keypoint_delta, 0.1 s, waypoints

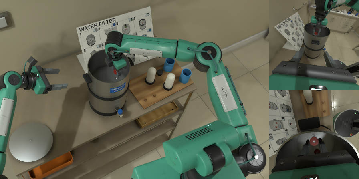R 30 1136 837, 9 99 6, 51 0 -86, 31. L -202 1044 712, 76 47 45, 51 0 -86, 72. Base. Camera 1374, 8 84 54, 100 -10 0

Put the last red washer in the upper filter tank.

R500500500504500492494500509 L500500500 B500500500
